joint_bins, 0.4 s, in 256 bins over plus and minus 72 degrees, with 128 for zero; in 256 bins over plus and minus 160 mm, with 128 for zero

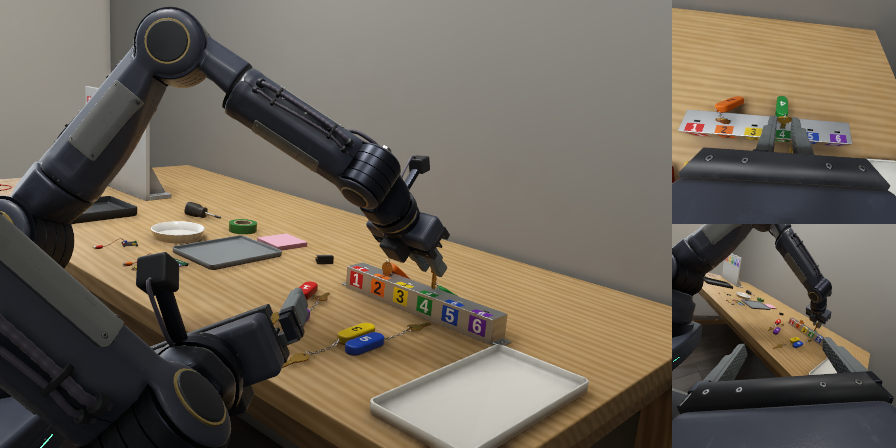R joints 8 33 2 101 64 81 21, 450 -48 151, -8 99 -7, 90 10 43, 110. L joints -4 34 -14 84 -70 45 89, 619 419 88, 43 58 -69, 81 -59 0, 20. Torso joints 373. Camera 626 -637 405, -15 96 -24, 98 17 6

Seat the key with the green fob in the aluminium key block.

128 128 128 128 128 128 128 255 128 129 127 129 126 126 131 0 128
